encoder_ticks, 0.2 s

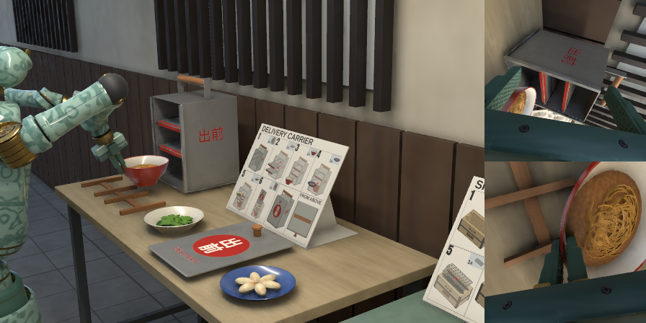R joints 133 13 -117 115 103 -76 35, 499 -27 100, 41 0 -91, 91 1 41, 7. L joints 135 80 -114 140 48 -47 -10, 540 234 257, 88 -37 -30, 28 -13 95, 110. Torso joints 208. Base. Camera -270 -2029 680, 51 82 -26, 84 -54 -3
3558,2191,712,3359,3220,1182,2442,7,3581,2956,756,3646,2599,1514,1930,110,208,0,0,2048

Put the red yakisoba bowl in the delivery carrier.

3517,2187,707,3267,3199,1189,2369,0,3580,2956,756,3646,2598,1514,1930,110,208,0,0,2048
